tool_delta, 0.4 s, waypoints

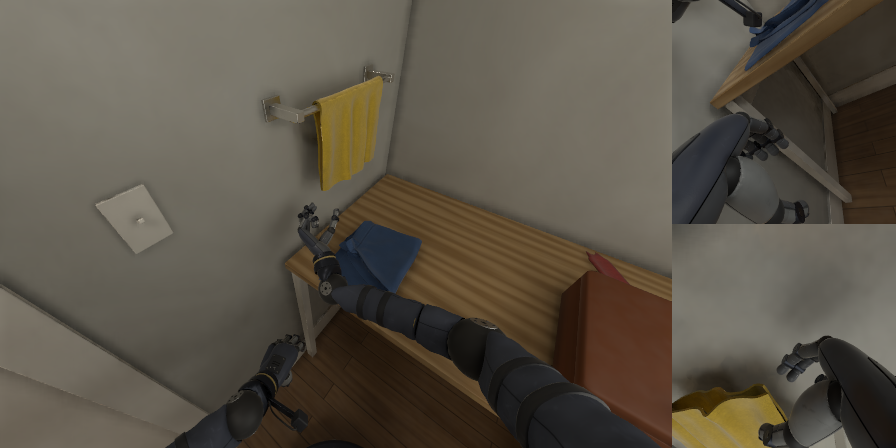R -37 456 542, 30 -50 81, -90 12 41, 57, tips 15 9 125, 23 81 126, 6 80 126, -10 40 66, -22 39 60. L -111 734 237, 8 97 24, -29 25 -92, 62, tips 15 -8 124, 21 -85 125, 4 -85 125, -13 -86 122, -28 -88 109. Base. Head 6 43. Camera 1466, 0 68 73, 100 0 0

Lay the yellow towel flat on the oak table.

R511502516500496499478t501516498i500488499m500488498r500500498l501500499 L500500500500500500499t500499500i500500500m500500500r500500500l500500500 B500500500 E500503
